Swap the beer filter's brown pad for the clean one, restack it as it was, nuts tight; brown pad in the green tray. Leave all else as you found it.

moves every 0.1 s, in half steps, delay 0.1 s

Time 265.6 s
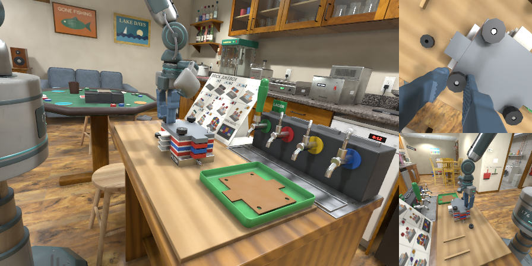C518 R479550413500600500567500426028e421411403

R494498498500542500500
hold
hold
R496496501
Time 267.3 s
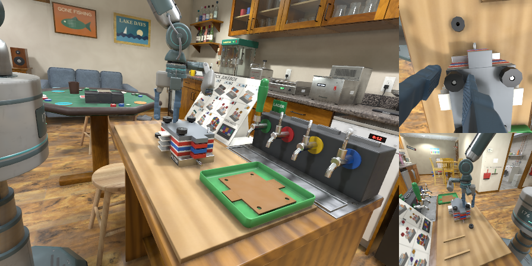C518 R481550418500600500593500537042e421412406

R487498515500380500500
R483496514500380500500
R481496509500380500500
R479496506500380500500
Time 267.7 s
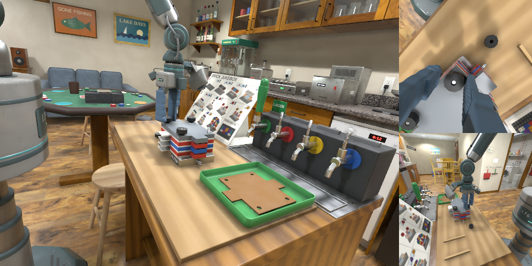C518 R479550420500600499540501592042e421411407

R477498499500380500500
R478498495500380500500
R480498492500380500500
R482498490499380502500
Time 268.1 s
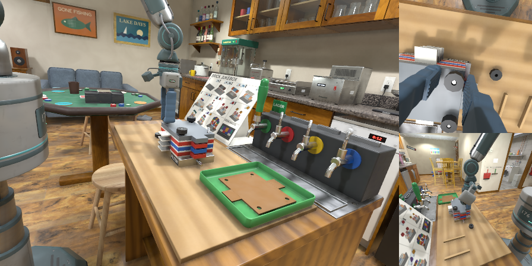C518 R474550420501600500453500588042e419409408

R485496487499380502500
R488496484500380500500
R493498481500380500500
R495498482498384499500
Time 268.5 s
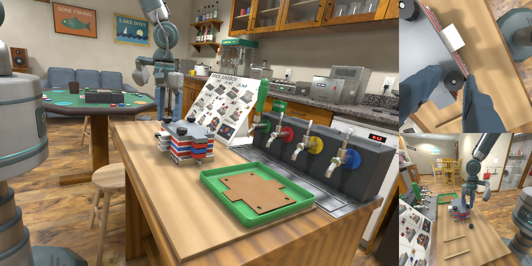C518 R472550417500600500402500518042e418408406

R498498485498408499500
R501498490500438500500
R503498497500468500500
R503498503498488499460
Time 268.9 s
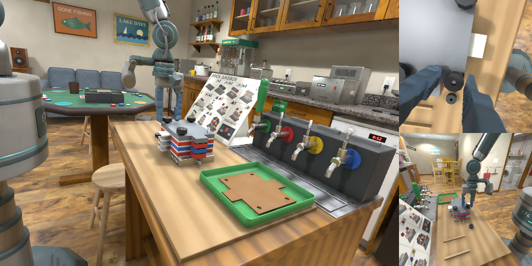C518 R473550414500600501409500459042e418408404

hold
R499496502500502500500
hold
hold
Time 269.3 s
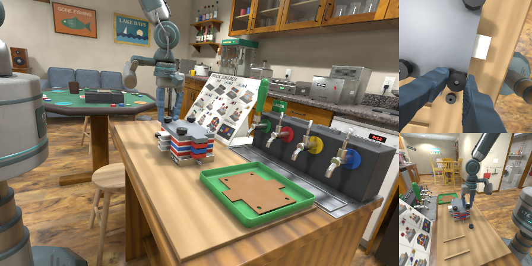C518 R473550415500600500409500457029e418408404

hold
R496496499500508500500
R495498503500542500500
R495498509501582498500
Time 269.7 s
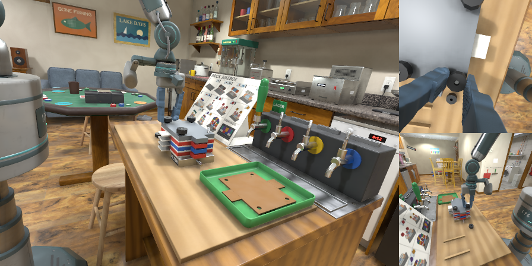C518 R473550415500600500405500469028e418408405

R496498511501608498500
R498498514500618500500
R502498513503622499500
R505498512503622499500
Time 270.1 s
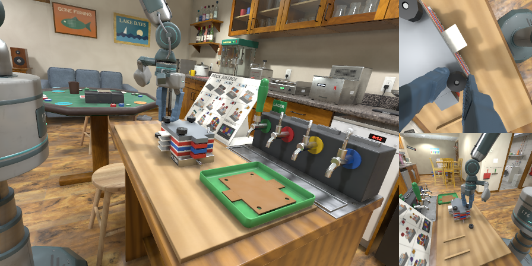C518 R473550418500600499408500540028e418409406

R507498511503620499500
R508498507501620498500
R509498505501622498500
R510498501501622498500
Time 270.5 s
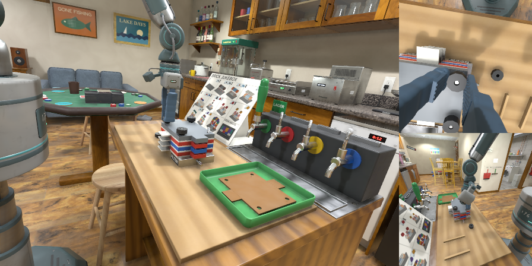C518 R476550420499600500485500599028e420410407

R511498499501622498500
R509498497501622498500
R509498492501622498500
R507496492501622498500
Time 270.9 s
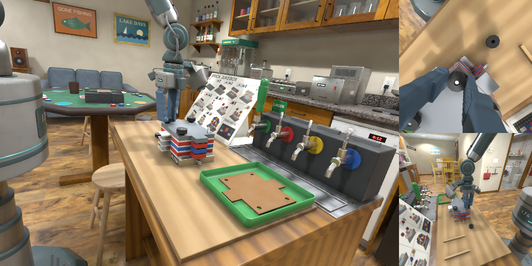C518 R479550418500600500568500573028e421411406

R504496489501622498500
R502496488500620500500
R498498487500620500500
R496498486500622500500
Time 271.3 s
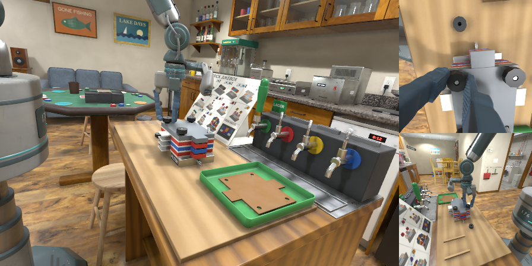C518 R480550416500600500600500504028e421412405

R493498487500622500500
R491498489500618500500
R488498492500610500500
R489498495500594500513
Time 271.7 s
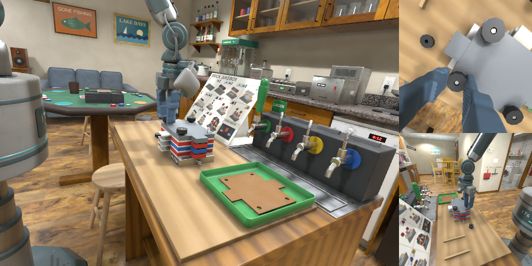C518 R479550413500600500559500419028e421411403

R492496498500556500500
hold
R497498501500502500500
hold
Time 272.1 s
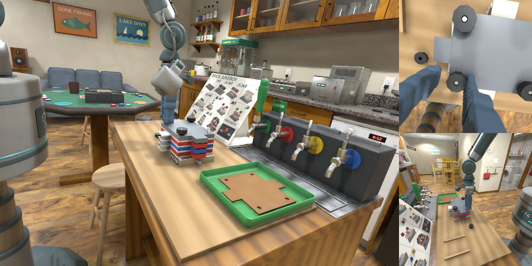C518 R478550413500600500537500407042e420410403

hold
R501496498500490500500
R504496495500474500500
R508496500500436500500
R510498509500400500500
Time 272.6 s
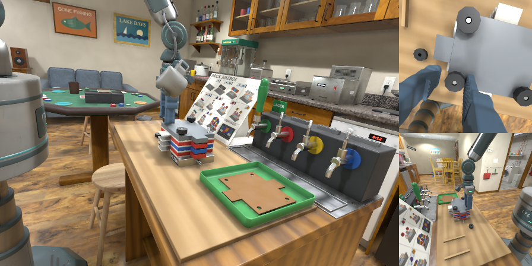C518 R479550412500600500550500413042e421411403

R508498515501384498500
R507496517501380498500
R502496520501380498500
R498498520498380499500
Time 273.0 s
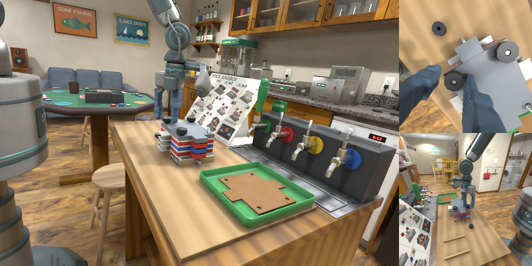C518 R481550416500600500600500493042e422412405

R492498519498380499500
R490496518500380500500
R487496515502380501500
R483498514500380500500
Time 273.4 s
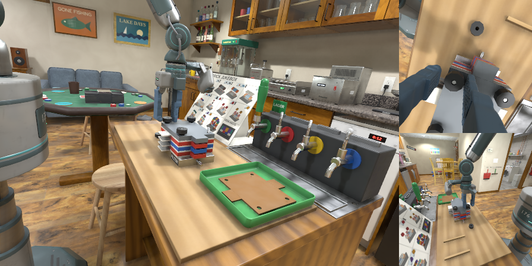C518 R480550419500600500576500565042e421412407

R480498511501380498500
R479496506500380500500
R477496499500380500500
R478498495500380500500
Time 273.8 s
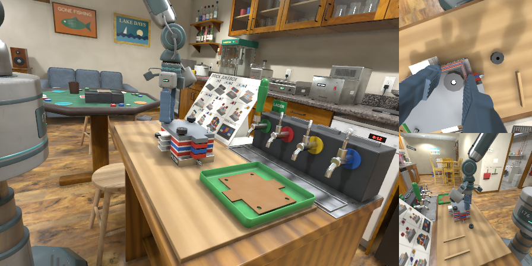C518 R476550421500600500496500600042e420410408

R480498492500380500500
R483498488499380502500
R486498485500380500500
R488498484500380500500
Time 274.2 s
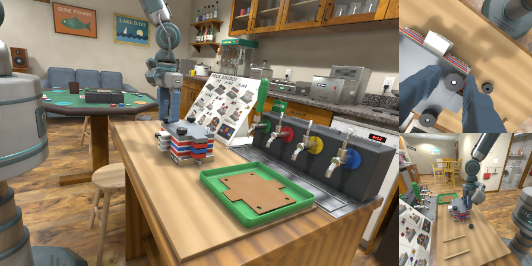C518 R473550418500600500413500550042e418408406

R493496483498380499500
R495496482498386499500
R498498487498412499500
R499498491498444499500
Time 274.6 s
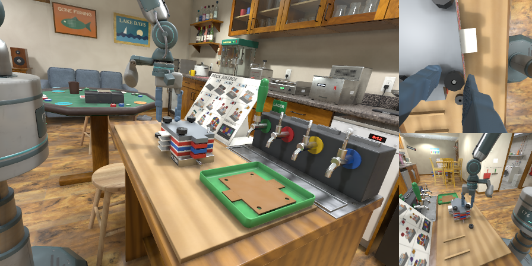C518 R472550415500600501402501479042e418408405

R503498499499474502500
R504498501500494500460
R501498503500500500500
R499496502
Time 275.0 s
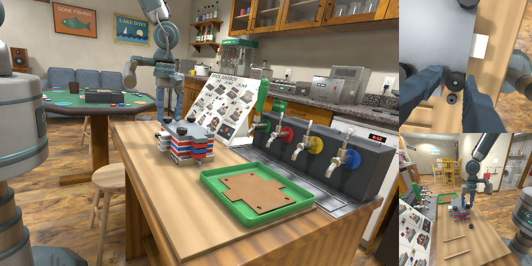C518 R473550415500600500408500462029e418408404

R496496501
R496496501500506500500
R494496505500532500500
R495496509500562500500
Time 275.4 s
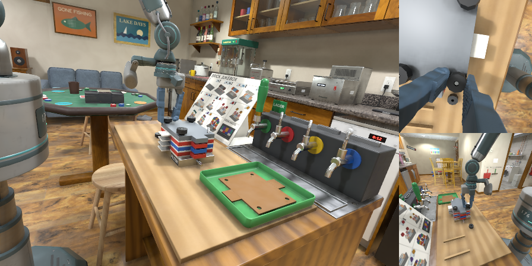C518 R473550415500600500404500470028e418408404

R496496513500592500500
R497496516500612500500
R502496515501620498500
R504496514501620498500
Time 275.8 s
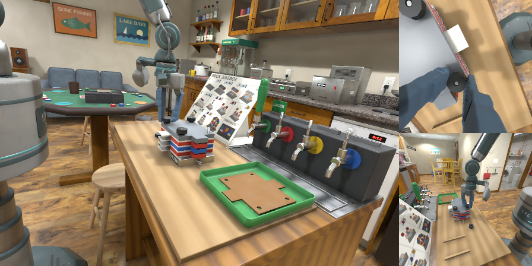C518 R473551417500600500406500535028e418409406

R507496513501620498500
R510496509501620498500
R510496507501620498500
R511496504501620498500
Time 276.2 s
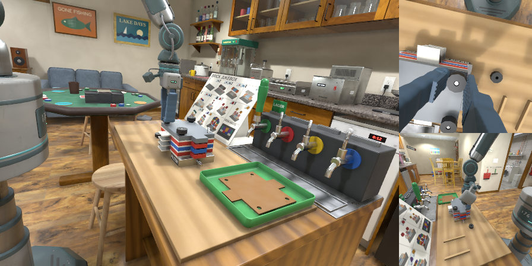C518 R476551420500600500480500598028e419410407

R513496500501620498500
R511496497501620498500
R511496493501620498500
R509496490501622498500
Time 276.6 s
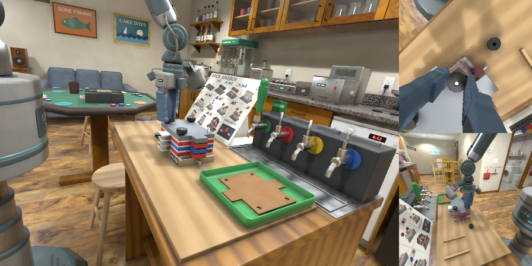C518 R479551419500600500555500584028e420411407

R506496487501622498500
R504496487501616498500
R501496490500592500500
R499496491500564500500
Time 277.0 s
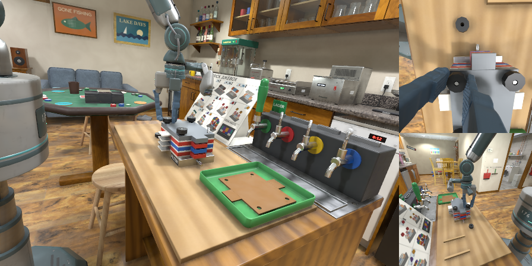C518 R480551416500600500600500506028e421412405

R497496495500534500500
hold
R498496499
hold
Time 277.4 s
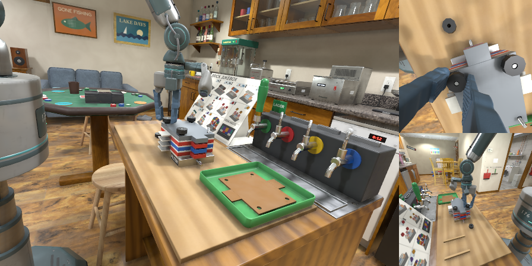C518 R480551416500600500600500492028e421412405

R498496499500508500500
R497496495500542500500
R495496490500574500500
R496496492500558500500
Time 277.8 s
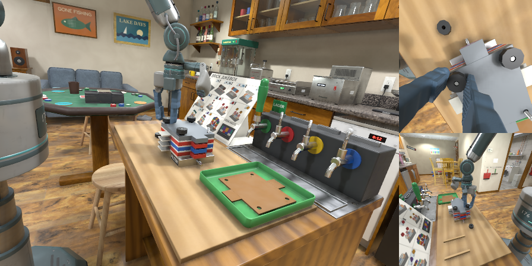C518 R480551415500600500596500472028e421412404

R497496497500524500500
hold
hold
R494496494500546500500
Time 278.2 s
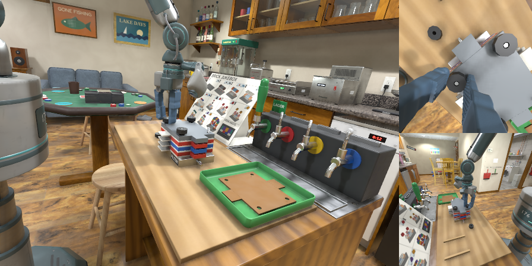C518 R480551415500600500590500456028e421411404

R492496491500580500500
R492496493500562500500
R495496496499526502500
hold
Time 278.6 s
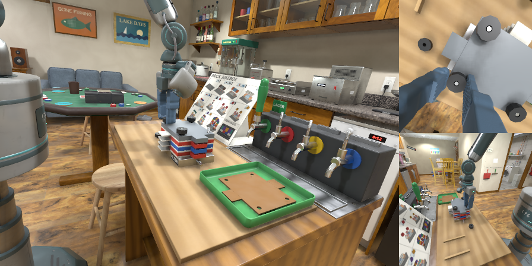C518 R479551413501600500567500426028e421411403

hold
R496496499500504500513
hold
hold
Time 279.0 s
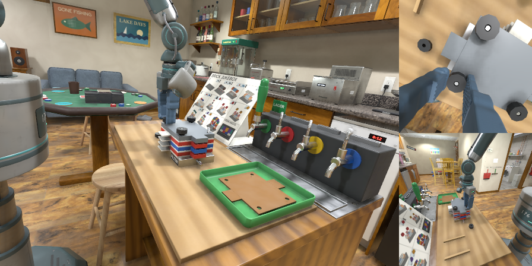C518 R479551413500600500566500425042e421411403

hold
hold
R501494498
R503488497500496500500
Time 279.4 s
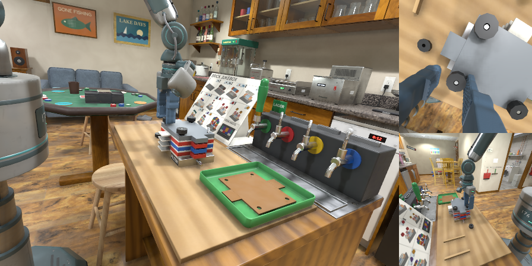C518 R479550413500600500566500425042e421411403

R502476501500476500500
R501464511500450500500
R497458529500424500500
R490460545500404500500
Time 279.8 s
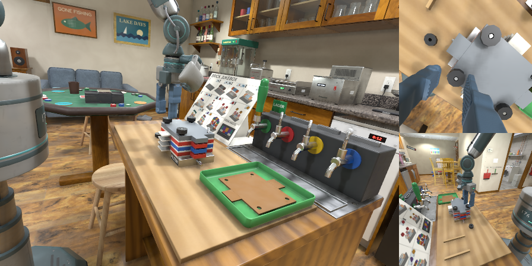C518 R480544415500600500587500451042e418408404

R480474565498396499500
R472488577498394499500
R468496584500394500500
R464502581502394501500
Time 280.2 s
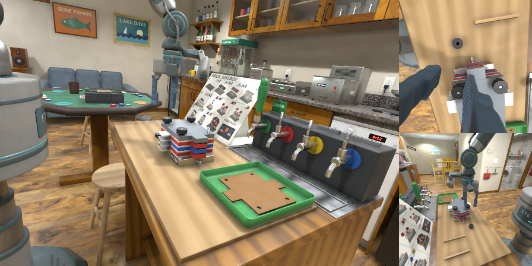C518 R476541429500600499598500518042e414406410

R464516568502394501500
R467532553500394500500
R472548535500396500500
R479562521502396501500
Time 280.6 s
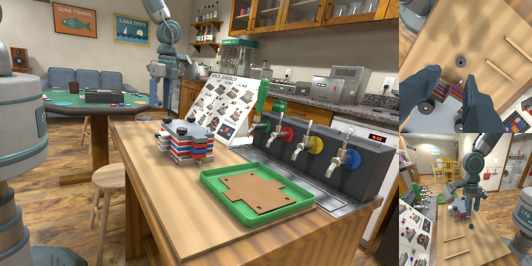C518 R469547443500600499548501588042e414408420

R481572507502394501500
R481570500502398501500
R484556499500418500500
R488538498501444498500
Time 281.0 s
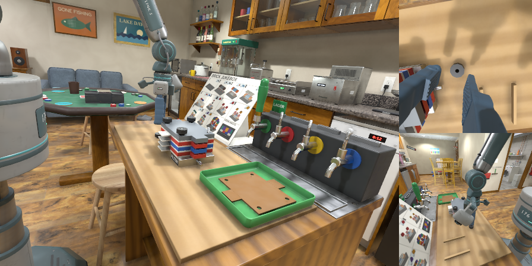C518 R465562444500600500478500598042e420416424

R494516498501472498500
R496502499500490500500
R498498499
hold
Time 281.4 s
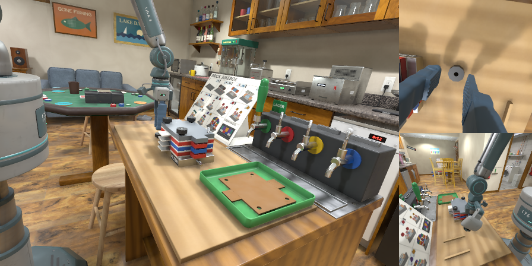C518 R465565444500600500465500594042e421418424

hold
hold
R498496499
R499496497
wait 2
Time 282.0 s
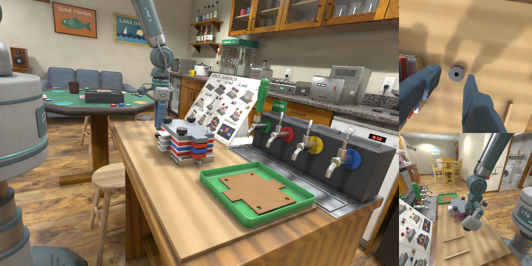C518 R465565443500600500466500594042e421418424

hold
R497512501500502500500
R496526501
R496534501500502500500
R498532499
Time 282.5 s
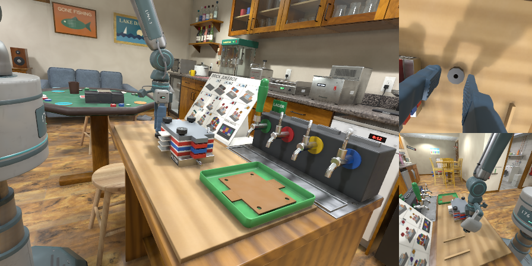C518 R465568444500600500466500594042e422420425

R499522496
R500510494
R499502496
hold
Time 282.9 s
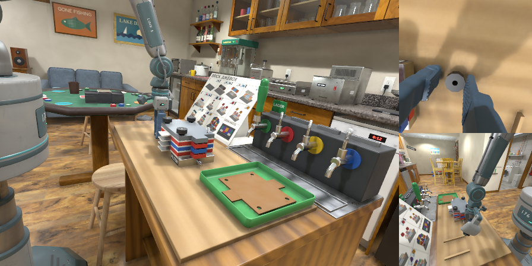C518 R465573443500600500467500594042e425424425

hold
R498496499500500500460
R498496499500500500460
R498498499500500500460
R498498499500500500461
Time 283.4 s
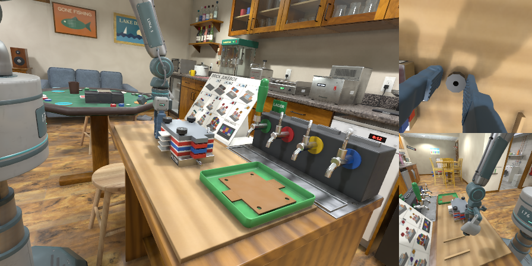C518 R465573443500600500467500594029e425424425

hold
hold
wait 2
R498484499501498498500
R496464499501490498500
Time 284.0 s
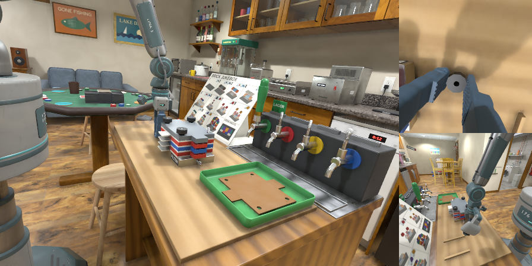C518 R465573443500600500467500594028e425424425

R493426496500454500500
R490392493499416502500
R491376489499396502500
R498384480497392501500
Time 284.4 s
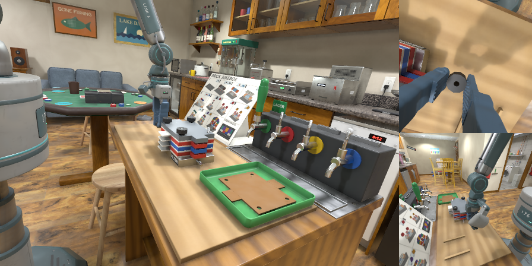C518 R464556442501600501430500572028e414409420

R526414458497392501500
R556448434497390501500
R581478414499390502500
R592492405498392499500
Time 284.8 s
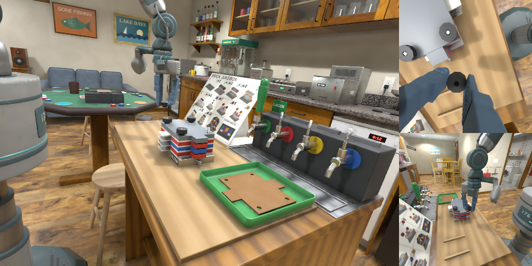C518 R469540434500600500400500509028e411404413

R597498402499394497500
R599498405499394497500
R602498408499394497500
R600498414497398497500
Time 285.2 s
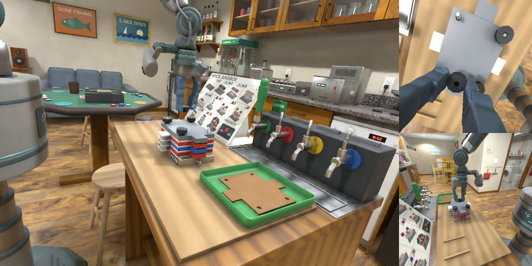C518 R493540411499600501431500428028e424414400

R580498431497418497500
R554496454499442497500
R525496479499470497500
R506498494499490497500
